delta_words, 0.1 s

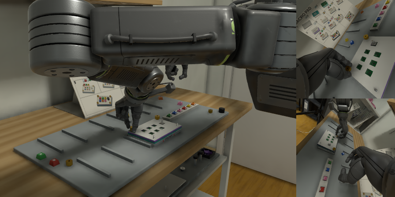R 104 222 929, 0 100 0, -85 0 -53, 11, tips 15 23 90, 14 56 91, 6 36 62, -8 34 55, -18 33 50. L -36 312 729, 0 100 0, 45 0 -89, 14, tips 9 -23 105, 24 -45 106, 5 -55 105, -8 -35 52, -19 -34 48. Base. Camera 361, 1 30 95, 100 -3 0

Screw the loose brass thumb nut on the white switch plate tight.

R right 0t500500500i500501500m500500500l500500500 L right 0 open 2t509499500i497491500m494505500r500500500l500500500 B500500500
